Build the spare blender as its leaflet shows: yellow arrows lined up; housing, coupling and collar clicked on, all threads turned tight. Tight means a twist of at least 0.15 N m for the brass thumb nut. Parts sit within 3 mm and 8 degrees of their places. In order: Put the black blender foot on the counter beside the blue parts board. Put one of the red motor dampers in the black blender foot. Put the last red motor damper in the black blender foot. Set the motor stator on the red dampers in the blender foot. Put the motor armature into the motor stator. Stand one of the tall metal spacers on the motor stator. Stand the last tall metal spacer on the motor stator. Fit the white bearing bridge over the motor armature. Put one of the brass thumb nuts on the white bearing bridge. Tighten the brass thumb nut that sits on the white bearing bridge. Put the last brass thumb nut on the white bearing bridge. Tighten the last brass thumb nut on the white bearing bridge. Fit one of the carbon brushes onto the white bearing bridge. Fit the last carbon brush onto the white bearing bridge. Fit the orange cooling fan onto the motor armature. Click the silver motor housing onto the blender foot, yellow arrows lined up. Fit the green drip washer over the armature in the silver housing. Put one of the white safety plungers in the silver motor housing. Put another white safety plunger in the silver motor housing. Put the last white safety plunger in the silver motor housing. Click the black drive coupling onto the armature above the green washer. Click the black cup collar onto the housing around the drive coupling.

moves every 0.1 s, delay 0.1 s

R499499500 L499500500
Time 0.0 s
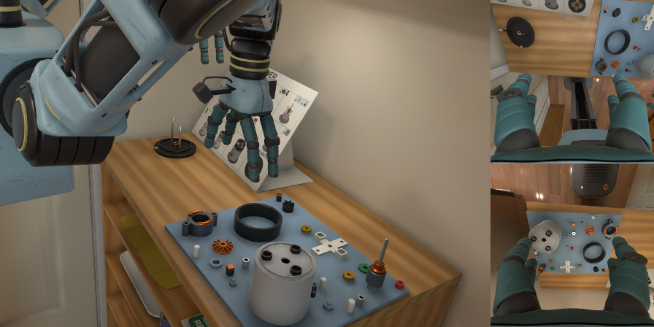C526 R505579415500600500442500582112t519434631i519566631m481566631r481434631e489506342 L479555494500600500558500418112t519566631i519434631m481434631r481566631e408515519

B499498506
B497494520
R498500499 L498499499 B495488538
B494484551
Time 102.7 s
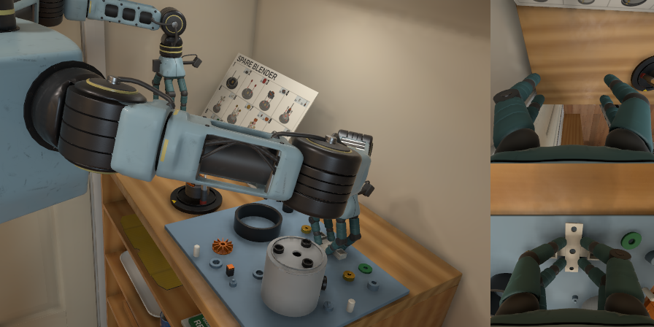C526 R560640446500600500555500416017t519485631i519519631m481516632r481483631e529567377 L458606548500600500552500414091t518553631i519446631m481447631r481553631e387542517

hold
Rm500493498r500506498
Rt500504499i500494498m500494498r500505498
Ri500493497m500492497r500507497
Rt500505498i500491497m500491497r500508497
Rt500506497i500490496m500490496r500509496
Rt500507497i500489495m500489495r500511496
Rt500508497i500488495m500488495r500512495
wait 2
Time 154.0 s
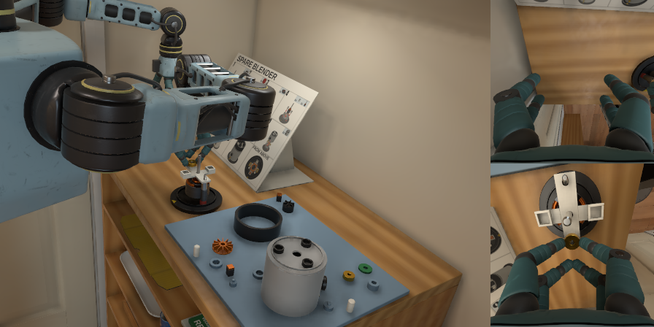C526 R478623499500600500406500466017t518483630i519516630m481506628r481495628e505563426 L457606548500600499552499414091t518553631i519446631m481447631r481553631e387542517

R512499497500577500500
R510499495500564500500
R506499496500541500500
R502499497500520500500
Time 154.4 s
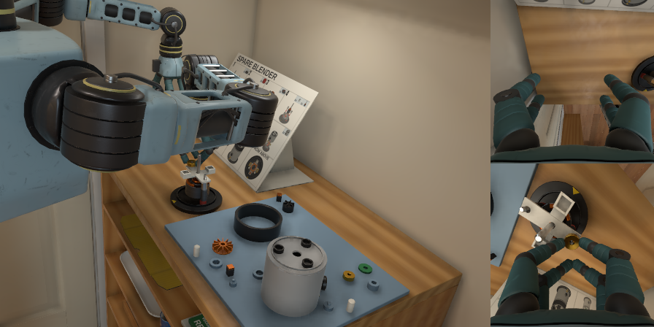C526 R482623498500600500412500548017t518483630i519516630m481506628r481495628e506565425 L458606548500600499552499414091t518553631i519446631m481447631r481553631e387542517

hold
R500499498
hold
R499499499500496500500t501507498i500489496m500494497r500506497
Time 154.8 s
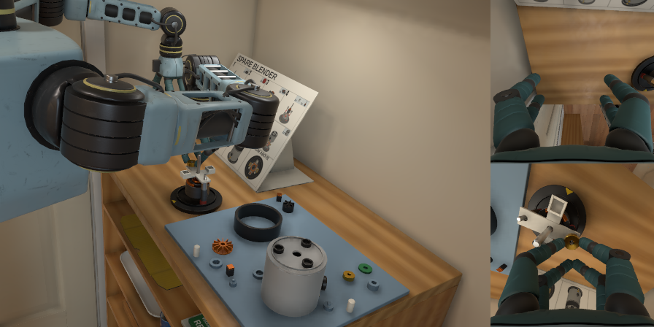C526 R482623498500600500415500553017t518483630i519516630m481506628r481495628e506566425 L458606548500600499552499414091t518553631i519446631m481447631r481553631e387542517

R496499500500476500500t500502499i500496499m500498499r500502499
R492499501500452500500t500499500i500501500m500501500r500499500
R489499501500434500500t500498500i500502500m500502500r500498500
R488499499500426500500t500499500m500501500
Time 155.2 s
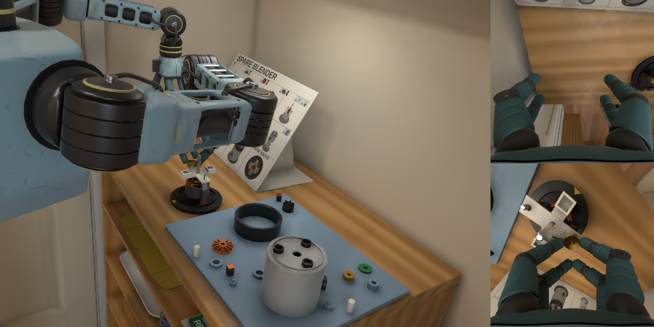C526 R481623499500600500403500525020t518482630i519518630m481508628r481493628e506565426 L457606548500600499552499414091t518553631i519446631m481447631r481553631e387542517

R488499497500423500500
R488499494500422500500
R489499492501422500500i500498500
R491500489500422500500
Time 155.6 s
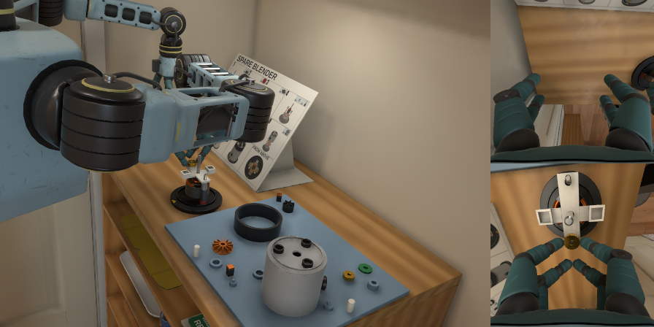C526 R477622498500600500418500443022t518481630i519519630m481508628r481492628e505564427 L457606548500600499552499414091t518553631i519446631m481447631r481553631e387542517

R494500488500422501500
R496499487500426501500
R498499490500446501500
R500499493500469500500i500498499
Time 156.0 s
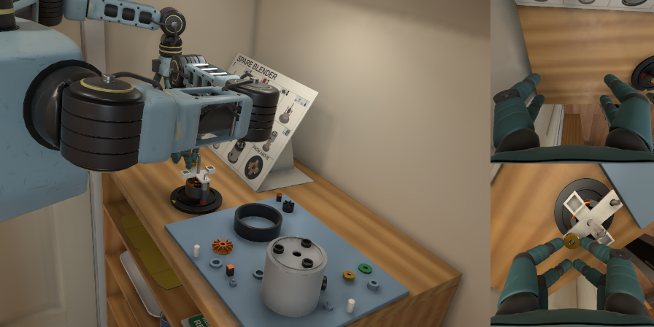C526 R475622495500600500489500401021t518481630i519518631m481508628r481492628e507563425 L457606548500600499552499414091t518553631i519446631m481447631r481553631e387542517

R500500497
Ri500498499
hold
Rt500501500
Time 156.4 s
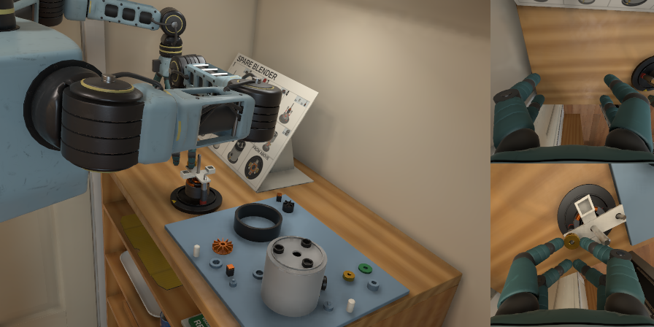C526 R475622494500600500507500400021t518481630i519518630m481508628r481492628e508563424 L457606548500600499551499414091t518553631i519446631m481447631r481553631e387542517

R500499499500501500500t500503501i500501501m500507503r500493503
R500499499500503500500i500502501
R500499501500517500500t500499500i500501500m500504502r500495502
R501500504500539500500t500502499i500494499m500495499r500504499
R503500507500559500500t500506497i500487495m500488495r500512495
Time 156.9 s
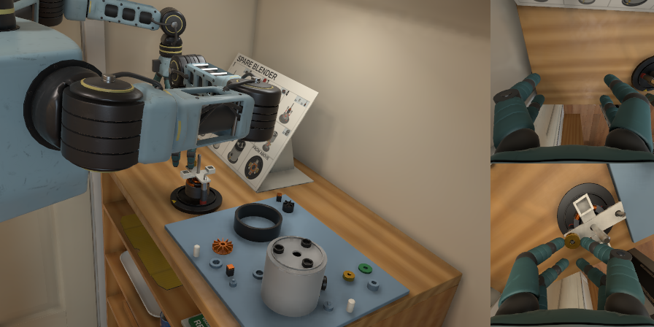C526 R475622495500600500490500400020t518482631i519518631m481513631r481487630e507563425 L457606548500600499552499414091t518553631i519446631m481447631r481553631e387542517

R505500509500570500500t500510496i500483494m500484493r500516493
R507499508500575500500i500485494
R509499507500576499500r500509496
R511499505501577499500m500491496
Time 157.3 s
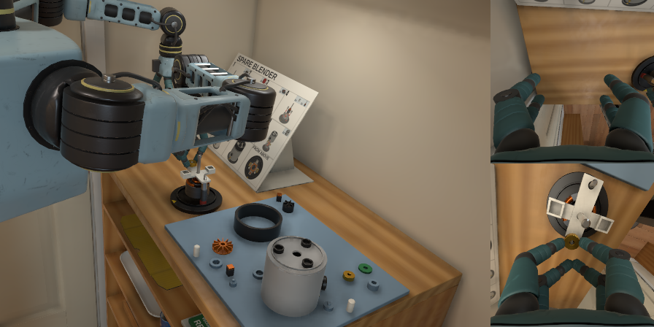C526 R477623498500600499421499438017t518483630i519516630m481506628r481494628e505564426 L457606548500600499552499414091t518553631i519446631m481447631r481553631e387542517

R512499502501577499500
R512499499501577499500
R512499497500577500500
R510499495500564500500
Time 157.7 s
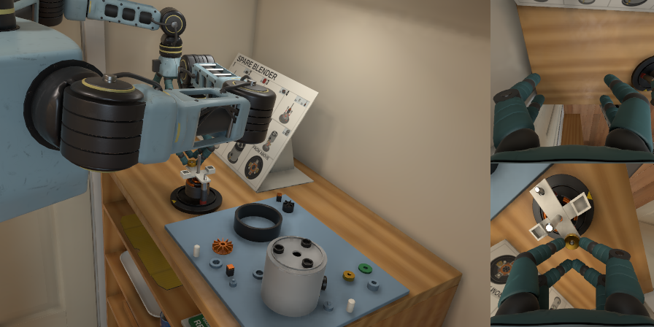C526 R480623499500600500400500509017t518483630i519516630m481506628r481494628e505564426 L457606548500600499552499414091t518553631i519446631m481447631r481553631e387542517

R506499496500541500500
R502499497500520500500
hold
R500499498
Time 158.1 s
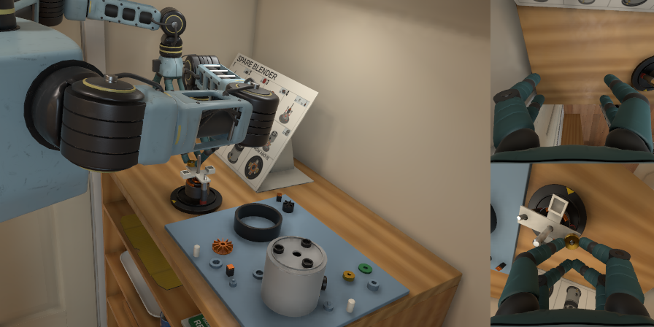C526 R482623498500600500415500553017t518483630i519516630m481506628r481494628e506565425 L458606548500600499552499414091t518553631i519446631m481447631r481553631e387542517

hold
R499499499500496500500t500507498i500489496m500493497r500507497
R496499500500476500500t500502499i500496499m500498499r500502499
R492499501500452500500t500499500i500501500m500501500r500499500
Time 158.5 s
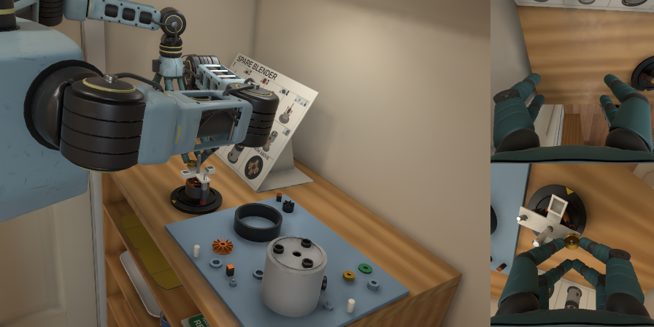C526 R482623498500600500412500547017t518483630i519517630m481506628r481494628e506565425 L458606548500600499552499414091t518553631i519446631m481447631r481553631e387542517

R489499501500434500500t500498500i500502500m500502500r500498500
R488499499500426500500
R488499497500423500500
R488499494500422500500
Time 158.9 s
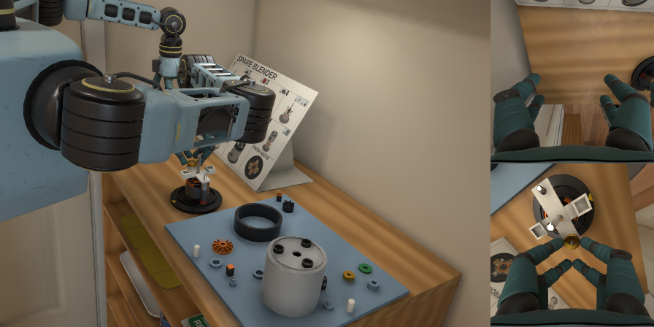C526 R479623499500600500401500483022t518481630i519519631m481508629r481492628e505564426 L457606548500600499552499414091t518553631i519446631m481447631r481553631e387542517

R490499492500422500500i500499500
R491499489500422501500
R493499488500422501500
R496499487500425501500t500503500
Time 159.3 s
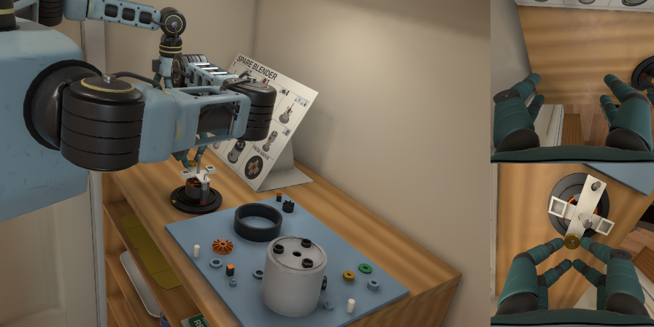C526 R476622496500600500450500413021t518481630i519518631m481508628r481492628e506563426 L457606548500600499552499414091t518553631i519446631m481447631r481553631e387542517

R498500490500446500500
R500500494500470500500t500504500i500499500
R500500497500488500500
Rt500503499
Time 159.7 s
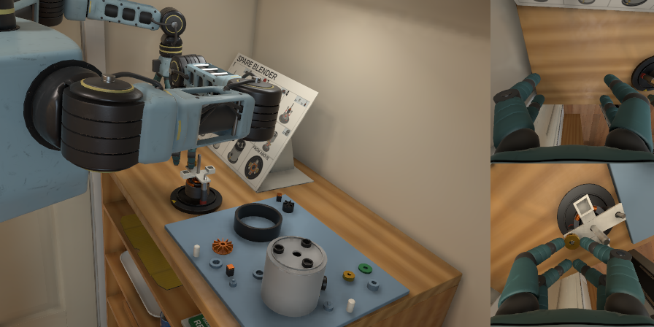C526 R475622494500600500505500400020t518483630i519518631m481508628r481492628e508562424 L458606548500600499552499414091t518553631i519446631m481447631r481553631e387542517

R499499498i500498499
Rt500503499
R499499498500501500500i500495499m500500501r500499501
R499499498500503500500t500506498i500489496m500494498r500505498
R500499501500516500500t500510497i500484495m500489496r500510496
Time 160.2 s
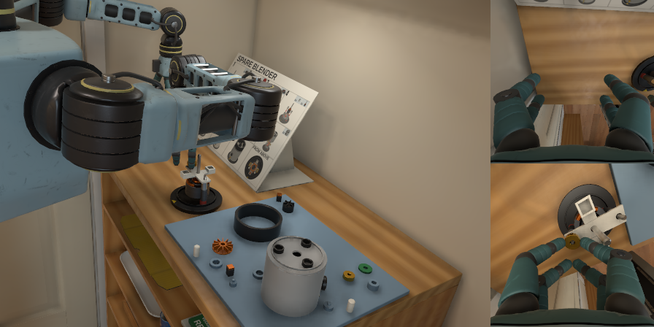C526 R475622494500600500506500400018t518483630i519518631m481508629r481492629e508562424 L458606548500600499552499414091t518553631i519446631m481447631r481553631e387542517

R501499504500539500500
R502499508500559500500r500509496
R505500509500571499500
R507500508500575499500t500509497i500486495m500492496
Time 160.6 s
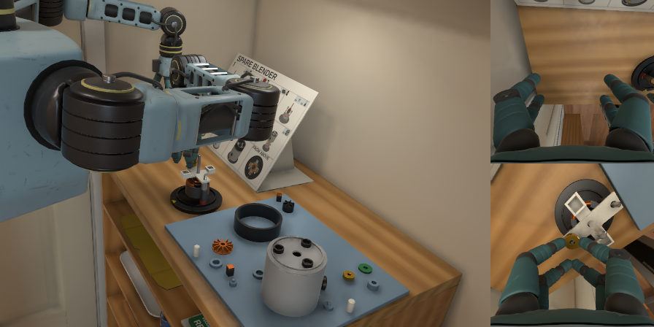C526 R475622496500600500463500407017t518484630i519517631m481505628r481494628e506563426 L457606548500600499552499414091t518553631i519446631m481447631r481553631e387542517

R509499506501576499500t500508497i500487495m500493497r500507497
R510499504501577499500i500488495m500494497
R511499502501577500500t500507498i500489496r500506498
R512499499500577500500m500495498
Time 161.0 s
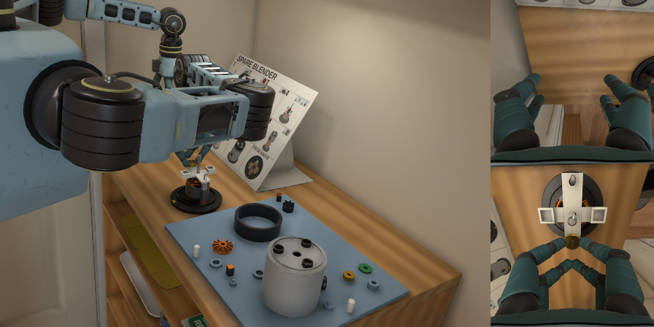C526 R478622498500600500410500456017t518484630i519517631m481506628r481494628e505563426 L457606548500600499552499414091t518553631i519446631m481447631r481553631e387542517

R512499497500577500500
R510499496500564500500r500506498
R506499496500541500500i500490497m500496498r500505498
R502500497500520500500t501506498i500491497r500504498
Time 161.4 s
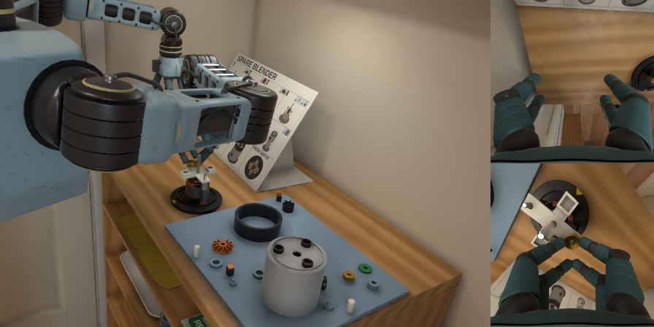C526 R482622498500600500410500544017t518483631i519517631m481506629r481494629e506565425 L457606548500600499552499414091t518553631i519446631m481447631r481553631e387542517

Ri500492497m500497498r500503498
Rm500498499r500502499
Rt500505498i500493497
Rt500506498i500492497m500496498r500504498
